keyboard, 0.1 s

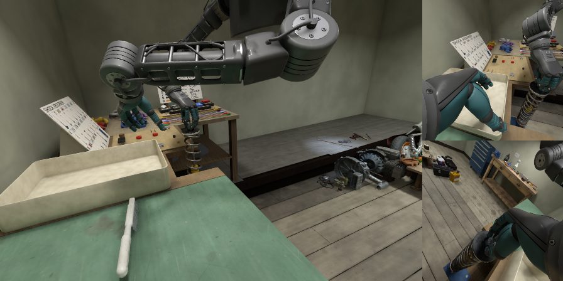R -98 214 771, 0 100 0, 73 0 -69, 19, tips 15 26 124, 24 60 125, 6 60 126, -10 40 66. L -193 150 578, 30 87 39, 79 0 -61, 91, tips 15 6 124, 21 -99 125, 4 -100 125, -13 -99 121. Base. Camera 1182, -2 35 94, 100 7 0

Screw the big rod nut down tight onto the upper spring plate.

R> x18
